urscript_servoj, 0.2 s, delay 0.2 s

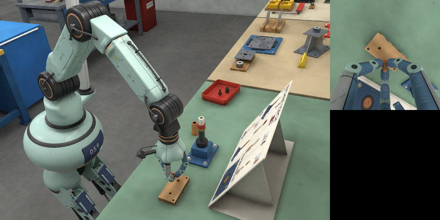R joints 17 31 95 3 47 -116, 494 -153 80, 0 0 -100, -13 99 0, 11, tips 0 -14 145, 11 6 145, -12 7 146. Torso joints 283. Base. Camera 802 -795 803, -36 75 -55, 92 38 -9
servoj([0.2924, 0.5427, 1.6601, 0.0453, 0.8144, -2.0226])
rq_move(236)
set_thumb([0.000, -0.014, 0.145])
set_index([0.011, 0.006, 0.145])
set_middle([-0.012, 0.007, 0.146])
set_torso([0.283])
set_base([0.000, 0.000, 0.0000])

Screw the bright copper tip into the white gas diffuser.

servoj([0.1707, 0.4503, 1.6291, 0.0307, 0.9376, -2.2569])
rq_move(255)
set_thumb([0.000, -0.011, 0.144])
set_index([0.008, 0.004, 0.144])
set_middle([-0.008, 0.004, 0.144])
